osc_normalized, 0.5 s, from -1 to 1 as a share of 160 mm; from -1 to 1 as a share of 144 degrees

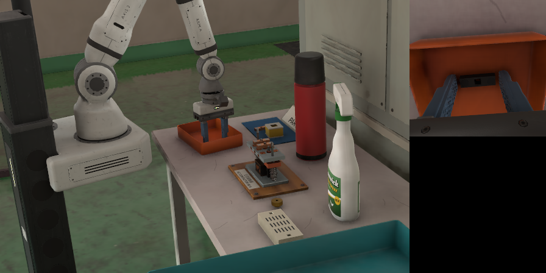R 377 -82 818, -1 0 -100, -100 3 1, 51. Camera -471 -1783 1553, 40 84 -36, 89 -46 -8

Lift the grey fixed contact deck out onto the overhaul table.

[-0.006, -0.219, 0.467, 0.000, 0.000, -0.011, -0.23]
